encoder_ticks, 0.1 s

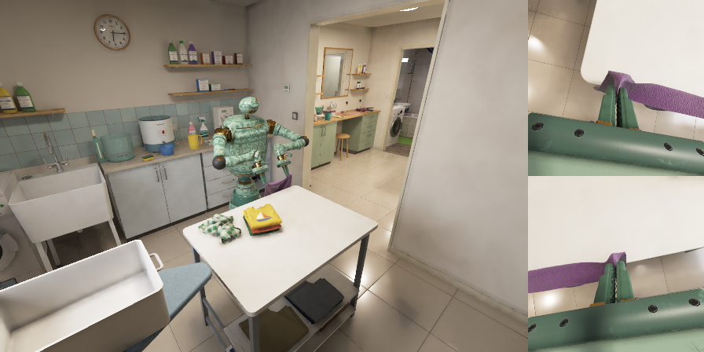R joints 75 36 -91 129 73 -113 -50, 434 -116 901, 51 -2 -86, 0 -100 2, 4. L joints 74 36 -91 129 72 -112 -50, 434 108 902, 51 -1 -86, 0 -100 1, 4. Torso joints 317. Base. Camera 1679 -1094 1637, -72 56 -40, 62 78 -2
2902,2457,1008,3516,2878,758,1476,4,2895,2453,1017,3517,2870,769,1477,4,317,0,0,2048

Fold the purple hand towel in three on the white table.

2883,2453,1012,3454,2807,824,1409,4,2879,2446,1020,3455,2805,829,1413,3,317,0,0,2048
